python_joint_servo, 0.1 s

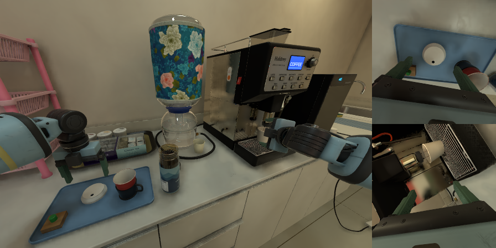R joints 86 83 -47 121 28 -67 -11, 570 -500 198, 87 -38 -32, -22 29 -93, 93. L joints 128 25 -93 62 97 -95 36, 639 206 95, 0 0 -100, -1 -100 0, 103. Torso joints 392. Base. Head -17 22. Camera 208 -28 433, 89 -27 -38, -30 -96 0
right.servo_j([1.497, 1.446, -0.828, 2.116, 0.494, -1.168, -0.198])
right.gripper.move(0.093)
left.servo_j([2.229, 0.436, -1.631, 1.079, 1.698, -1.656, 0.628])
left.gripper.move(0.103)
torso.move(0.392)
base.move(0.000, 0.000, 0.000)
head.move(-0.300, 0.386)

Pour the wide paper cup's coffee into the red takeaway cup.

right.servo_j([1.456, 1.474, -0.877, 2.073, 0.378, -1.072, -0.464])
left.servo_j([2.229, 0.436, -1.632, 1.078, 1.699, -1.656, 0.628])
